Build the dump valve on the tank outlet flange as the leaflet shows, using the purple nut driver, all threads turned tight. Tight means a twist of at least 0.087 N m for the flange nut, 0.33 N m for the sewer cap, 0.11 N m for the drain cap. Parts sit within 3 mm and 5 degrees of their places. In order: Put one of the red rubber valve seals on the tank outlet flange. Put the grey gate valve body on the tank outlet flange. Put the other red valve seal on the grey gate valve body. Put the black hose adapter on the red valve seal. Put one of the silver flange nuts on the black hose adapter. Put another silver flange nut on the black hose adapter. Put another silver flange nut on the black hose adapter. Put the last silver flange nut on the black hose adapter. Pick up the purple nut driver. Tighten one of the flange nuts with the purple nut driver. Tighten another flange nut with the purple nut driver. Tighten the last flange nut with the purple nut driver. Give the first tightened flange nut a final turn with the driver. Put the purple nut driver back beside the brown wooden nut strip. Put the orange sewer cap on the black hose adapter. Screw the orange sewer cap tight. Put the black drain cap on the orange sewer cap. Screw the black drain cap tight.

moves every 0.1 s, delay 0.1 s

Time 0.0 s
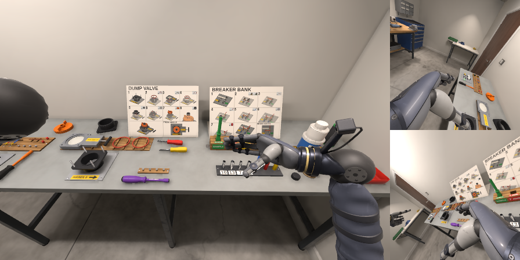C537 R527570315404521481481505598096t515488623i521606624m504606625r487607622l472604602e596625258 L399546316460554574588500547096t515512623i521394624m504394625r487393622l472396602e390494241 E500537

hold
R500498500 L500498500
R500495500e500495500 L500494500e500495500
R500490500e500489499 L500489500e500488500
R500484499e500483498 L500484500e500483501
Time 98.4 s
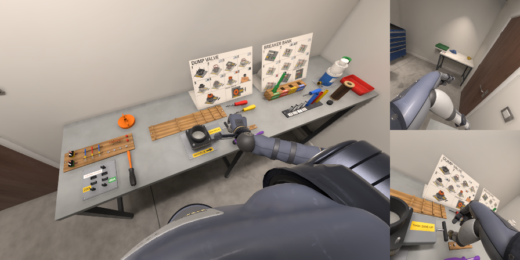C557 R546655356498593537512463592008t515530624i516563626m506543575r490541566l479539560e614599278 L374539276435554554564500577096t515512623i521394624m504394625r487393622l472396602e394487203 E478557

R535501516496530507500
R536501516494530506500
R537502517493530506500
R536507518492529506500e483512512
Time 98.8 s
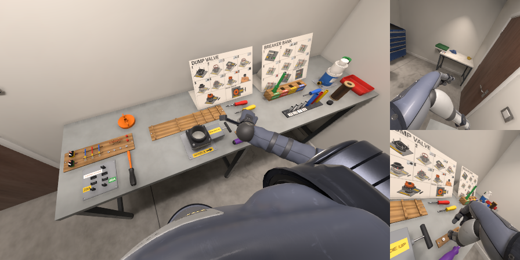C557 R561655362504595532554472579008t515530624i516563626m506543575r490541566l479539560e609605277 L374539276435554554564500577096t515512623i521394624m504394625r487393622l472396602e394487203 E478557

R535516518490529505500e480512516
R533526517488527504500
R528534515486525504500
R520534510488519502500
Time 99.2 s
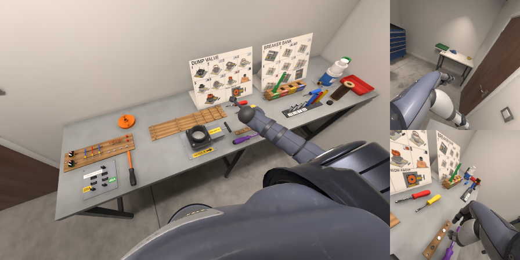C557 R575661368506598518582485556008t515530624i516563626m506543575r490541566l479539560e601610283 L374539276435554554564500577096t515512623i521394624m504394625r487393622l472396602e394487203 E478557

R509528505492511501500
R502518501496505500500
R500508499
hold
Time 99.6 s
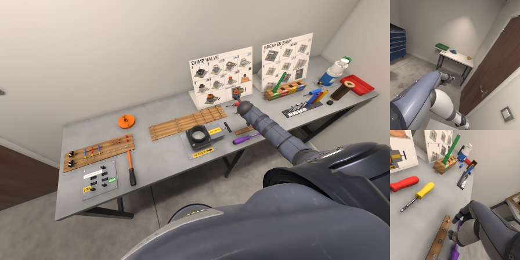C557 R582674371505600501593495536008t515530624i516563626m506543575r490541566l479539560e592614289 L374539276435554554564500577096t515512623i521394624m504394625r487393622l472396602e394487202 E478557

hold
hold
hold
R500507501
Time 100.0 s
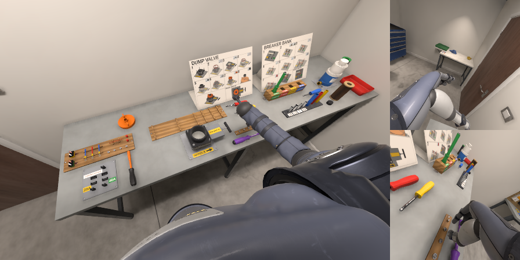C557 R582675371505600501593495536008t515530624i516563626m506543575r490541566l479539560e591615289 L374539276435554554564500577096t515512623i521394624m504394625r487393622l472396602e394487203 E478557

R500514501
R499518501501500500500
R500517501
R500514500
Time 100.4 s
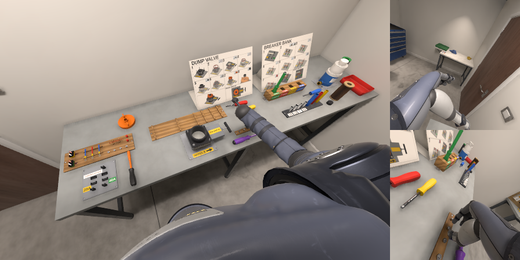C557 R582681371505600502593495536008t515530624i516563626m506543575r490541566l479539560e589616289 L374539276435554554564500577096t515512623i521394624m504394625r487393622l472396602e394487203 E478557

R500511500
R500506500
R500502500
hold
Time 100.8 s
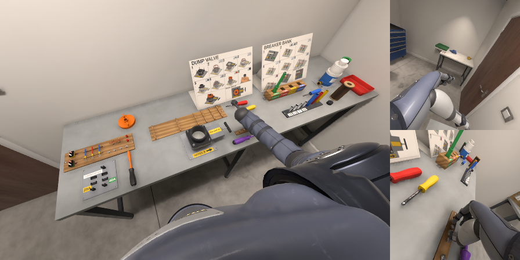C557 R582685372505600502593495536008t515530624i516563626m506543575r490541566l479539560e588617290 L374539276435554554564500577096t515512623i521394624m504394625r487393622l472396602e394487203 E478557

hold
Rt500505500i500494500
hold
Rt501505500i501493500
Rt500505500i501493500
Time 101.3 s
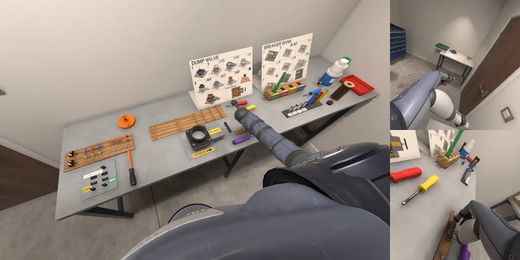C557 R582685372505600502593495536003t515533624i516559626m506543575r490541566l479539560e588617289 L374539276435554554564500577096t515512623i521394624m504394625r487393622l472396602e394487203 E478557

Rt500505500i500498499
Rt501503499i501494498
Rt501509497i502488496m500500498r500500498l500500498
Rt502514495i503483494m500500497r500500497l501500497
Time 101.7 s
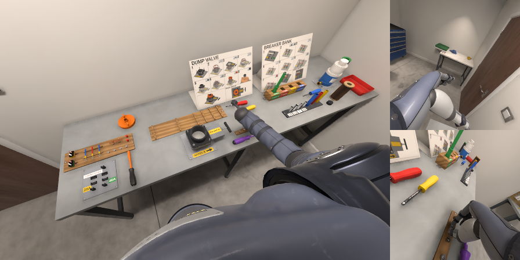C557 R582684372505600502593495536000t515535625i516557626m506544575r490541566l479539560e588617290 L374539276435554554564500577096t515512623i521394624m504394625r487393622l472396602e394487203 E478557

Rt501516494i503482493m500500497r500500497
Rm500500497r500500497l501501497
Rm500500497r500500497
Rt502515495m500500497r500500497l500500498
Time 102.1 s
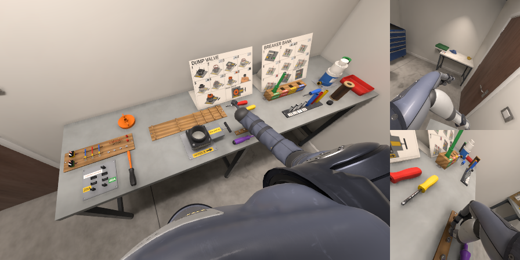C557 R582685372505600502593495536000t515536624i516556626m507544571r490540563l479539556e588617289 L374539276435554554564500577096t515512623i521394624m504394625r487393622l472396602e394487203 E478557

Rm500500497r500500497l500500498
R500495499500498500500
R499485499501497500500m500500497r500501497l500501498
R496472499503491500500e521490494
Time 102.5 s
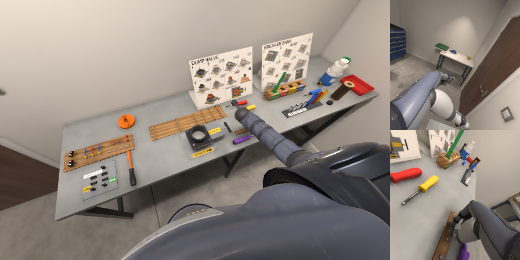C557 R582683371505600502593494538000t515536624i516556626m507544567r490540559l479540553e588617289 L374539276435554554564500577096t515512623i521394624m504394625r487393622l472396602e394487202 E478557

R490462499505481500500m500500497l500501498e532483490
R485459497505473499500r500501499l500501499e536479488
R481461496505470498500e535476489
R479467496504469498500m500501499r499501499e531475493
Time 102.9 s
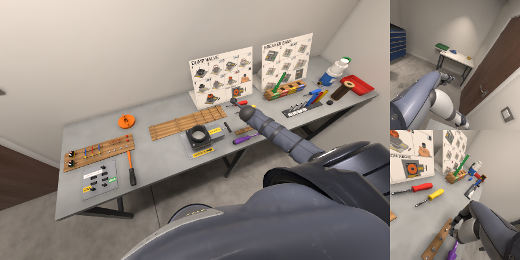C557 R577667371504599511577490563000t515536624i516555626m507544564r490542557l478541551e600611285 L374539276435554554564500577096t515512623i521394624m504394625r487393622l472396602e394487203 E478557

R475474497503469497500e526475497
R472481498502469497500e520477500
R470488497502469497500e515480502
R469494497501469497500e512482504
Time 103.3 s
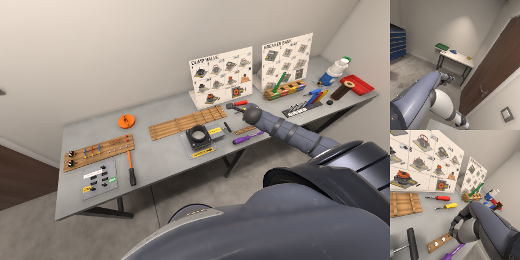C557 R567658370503599516546484587000t515536624i516555626m507545563r490542556l478541551e611600283 L374539276435554554564500577096t515512623i521394624m504394625r487393622l472396602e394487203 E478557

R469497497501469497500e509484507
R469499497501469497500e506485509
R469500497500469496500
R469500498499469496500
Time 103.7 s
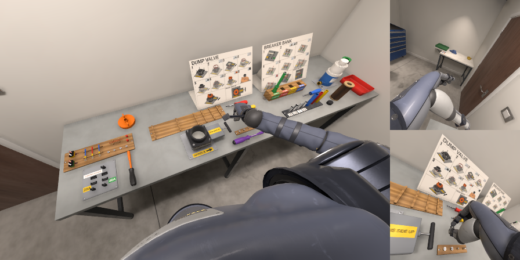C557 R552656368500598518496482598000t515536624i516555626m507545563r490542556l478541551e615594286 L374539276435554554564500577096t515512623i521394624m504394625r487393622l472396602e394487203 E478557

R468500498498470497500
R468500498498470498500
R467499498498469498500
R465500498497469498500
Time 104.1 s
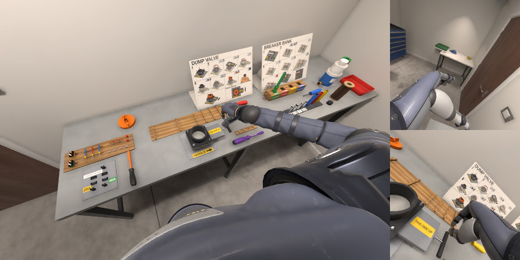C557 R540656367498599516458485589000t515536624i516555626m507545563r490542556l478541551e614589293 L374539276435554554564500577096t515512623i521394624m504394625r487393622l472396602e394487203 E478557

R463500498496469498500
R459499498495469498500
R456499499494470499500
R460502499495476500500
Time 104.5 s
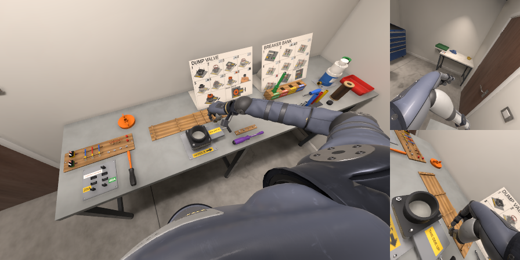C557 R522656366496600508418492557000t515536624i516555626m507545563r490542556l478541551e608586304 L374539276435554554564500577096t515512623i521394624m504394625r487393622l472396602e394487203 E478557

R474507499496484500500
R488509498498492500500
R496505499
hold
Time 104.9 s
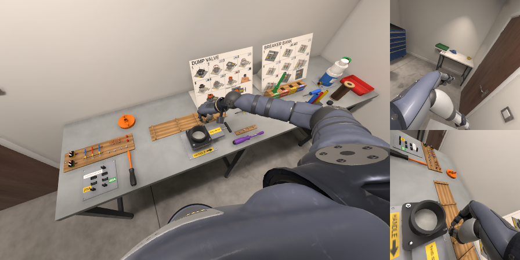C557 R513659365496600502409495540000t515536624i516555626m507545563r490542556l478541551e600589312 L374539276435554554564500577096t515512623i521394624m504394625r487393622l472396602e394487202 E478557

hold
hold
hold
R500504500
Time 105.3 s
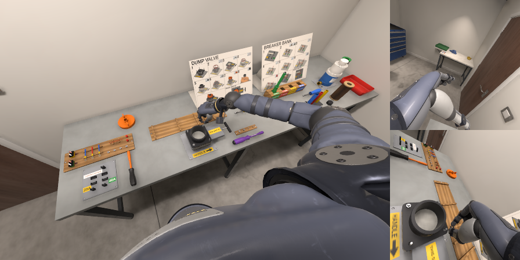C557 R512659365495600502409495540000t515536624i516555626m507545563r490542556l478541551e599589312 L374539276435554554564500577096t515512623i521394624m504394625r487393622l472396602e394487203 E478557

R500508499
R500511498499500500500
R501511499
R500509500
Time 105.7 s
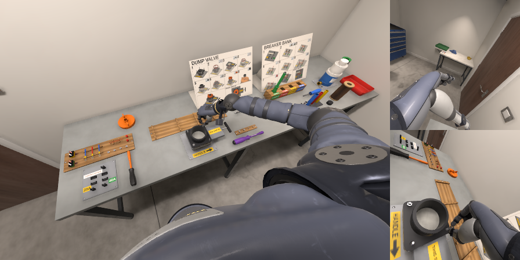C557 R512662365495600502409495540000t515536624i516555626m507545563r490542556l478541551e598590312 L374539276435554554564500577096t515512623i521394624m504394625r487393622l472396602e394487203 E478557

R500507500
R499505499
R499503498
R499501500
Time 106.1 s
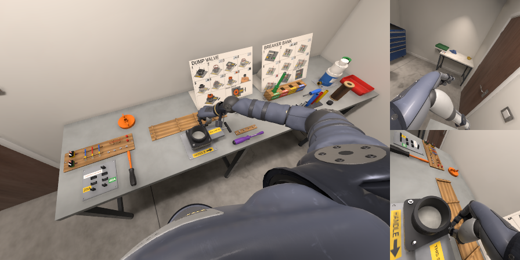C557 R512665364495600501409495540000t515536624i516555626m507545563r490542556l478541551e597592312 L374539276435554554564500577096t515512623i521394624m504394625r487393622l472396602e394487203 E478557

R500500502
R501500503t503516494r500501499
R502500502
R502500500
